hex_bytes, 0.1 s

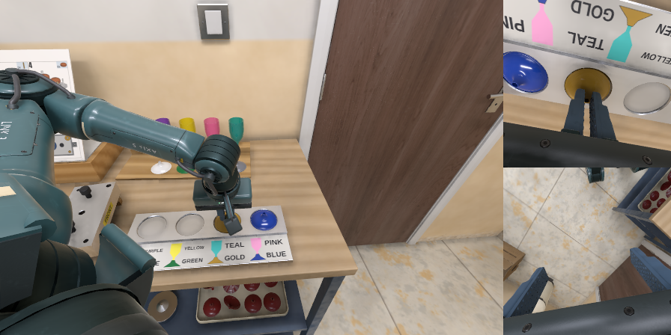R 401 118 61, 0 100 0, -82 0 57, 110. L -59 405 339, -2 97 26, -100 -1 -7, 9. Base. Head 35 38. Camera 451, 0 61 79, 100 0 0

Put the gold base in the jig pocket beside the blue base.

8008008008008008000007FA7FE812800800800F16800800800800800
